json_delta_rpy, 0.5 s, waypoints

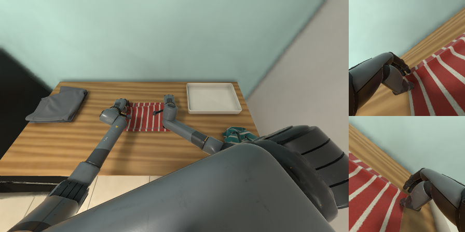R 604 -173 831, 32 -11 -94, 89 -31 34, 28, tips 17 24 123, 25 69 125, 6 68 125, -15 73 122. L 681 99 830, 32 -11 -94, -89 31 -34, 29, tips 17 -25 124, 26 -69 126, 6 -71 125, -15 -71 122. Base. Head -22 58. Camera 114 -26 1487, 49 -20 -85, -38 -93 0

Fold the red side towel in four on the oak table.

{"right": {"position": {"x": 7.9, "y": -2.6, "z": 3.7}, "grip": 0.40, "thumb": {"thumb_x": 0.0, "thumb_y": -5.0, "thumb_z": 0.0}, "index": {"index_x": 0.4, "index_y": 5.2, "index_z": -0.3}, "middle": {"middle_x": 0.0, "middle_y": 6.6, "middle_z": -0.5}, "ring": {"ring_x": -0.5, "ring_y": 1.9, "ring_z": -0.8}}, "left": {"position": {"x": 6.9, "y": -2.8, "z": 2.9}, "grip": 0.40, "thumb": {"thumb_x": 0.0, "thumb_y": 6.0, "thumb_z": 0.0}, "index": {"index_x": 0.5, "index_y": -5.3, "index_z": -0.8}, "middle": {"middle_x": 0.0, "middle_y": -3.2, "middle_z": -0.4}, "ring": {"ring_x": -0.1, "ring_y": -2.3, "ring_z": -0.2}}, "head": {"pan": 0.1, "tilt": 0.0}}
